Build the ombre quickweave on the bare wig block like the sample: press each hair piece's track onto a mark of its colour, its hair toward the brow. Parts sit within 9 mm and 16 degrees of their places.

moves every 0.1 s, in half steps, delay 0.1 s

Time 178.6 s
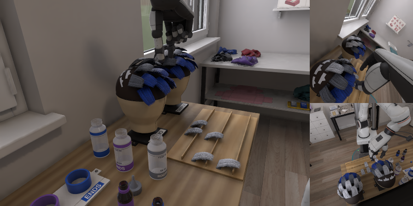C523 R509535426498600501548500588025t521534676i521600678m509561605r486557593l469556585e594454355

R558550482504500507500
R561556482504500507500
R559560480504500507500
R561564482504502507500
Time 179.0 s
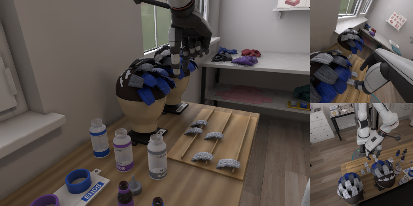C523 R521546422493600504547500588025t521534676i521600678m509561605r486557594l469556585e605450350

R562570480504502507500
R565576480506500509500
R564580479506500509500
R564584479504500510500
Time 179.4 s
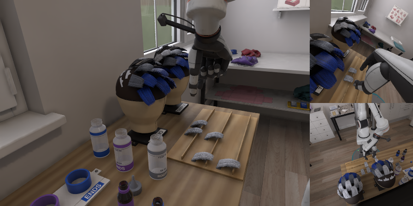C523 R534562418486599508548500588025t521534676i521600678m509561605r486557594l469556585e614448346

R559584483506500511500
R555588487506502509500
R545586489506502509500
R531576494504500507500
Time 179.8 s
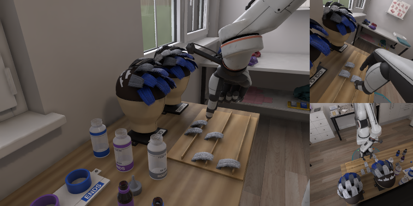C523 R546579415479597511548500588025t521534676i521600678m509561605r486557594l469556585e616448346

R518562499503500506500
R504536501
R497516503501502501500
hold
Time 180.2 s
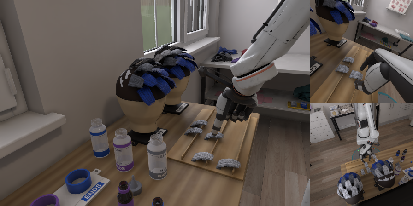C523 R551595414474596513548501588025t521534676i521600678m509561605r486557594l469556585e608449349

hold
hold
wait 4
R500500500
hold
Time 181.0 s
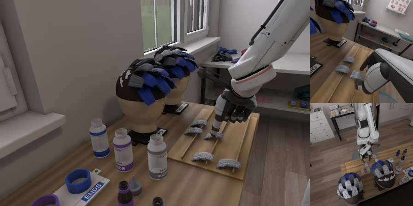C523 R550596414474596514548500587025t521534676i521600678m509561605r486557594l470556585e607449350

hold
hold
R506516511501500501500
R508532520
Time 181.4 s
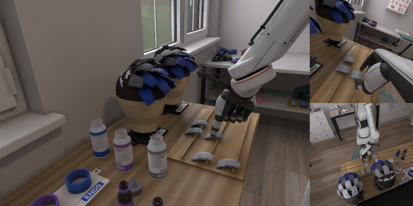C523 R550596414474596514548500587025t521534676i521600678m509561605r486557594l469556585e607449350

R507538516
R501534507t500502501i500496500
R501524501t500507501i500494500
R503512500t500505500i500493500
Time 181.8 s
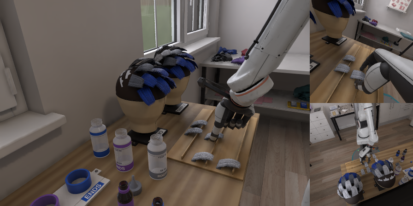C523 R551604417474595514548500588023t521535677i521598679m509561605r486557594l469556585e599452355

Rt500506500i500493500
Rt500504499i500495499
Rt501509497i501491497m500501497r500501497l501500497
R500494500t501514496i502487496m500500495r500500496l501501496
R501472499501500499500r500500496
